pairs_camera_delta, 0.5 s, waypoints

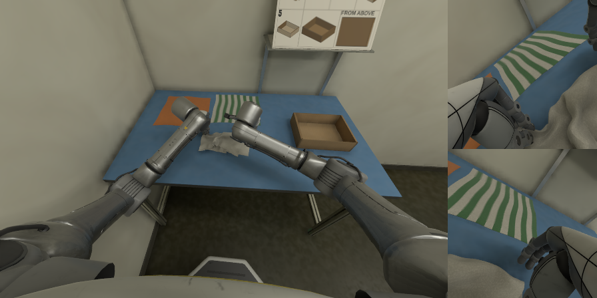R 113 -77 812, -3 63 78, 41 -70 59, 55, tips 13 15 134, 25 87 135, 6 87 135, -11 87 132. L -90 -91 829, 6 65 76, -25 75 -62, 0, tips 17 -40 133, 26 -51 135, 5 -49 134, -11 -51 132. Base. Head 5 50. Camera 1415, 0 -64 -77

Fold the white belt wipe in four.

R: position x=+0 y=+0 z=+2 rotation rx=+0.3 ry=+0.4 rz=+0.6 grip=+1 thumb thumb_x=+0 thumb_y=+0 thumb_z=+0 index index_x=+0 index_y=+0 index_z=+0 middle middle_x=+0 middle_y=+0 middle_z=+0 ring ring_x=+0 ring_y=+0 ring_z=+0 | L: position x=-2 y=+0 z=+0 rotation rx=-0.1 ry=+0.6 rz=+0.3 thumb thumb_x=+4 thumb_y=-35 thumb_z=-17 index index_x=-7 index_y=+21 index_z=-11 middle middle_x=+0 middle_y=+10 middle_z=-6 ring ring_x=+0 ring_y=+0 ring_z=+0 | base forward=+0 left=+0 turn_left=+0.0
